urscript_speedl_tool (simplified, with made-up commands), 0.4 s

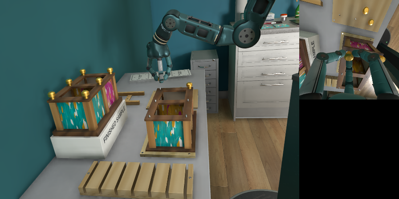R 10 342 986, 0 100 0, 88 0 -48, 20, tips 0 -19 152, 15 9 152, -15 9 153. Base. Camera 525, -4 40 91, 99 11 0

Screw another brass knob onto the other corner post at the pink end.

speedl(in_tool([-0.021, -0.004, 0.020, 0.00, 0.00, -0.08]), a=5)
rq_move(247)
set_thumb([0.000, 0.000, 0.000])
set_index([0.000, 0.000, 0.000])
set_middle([0.000, 0.000, 0.000])
set_base([0.000, 0.000, 0.000])
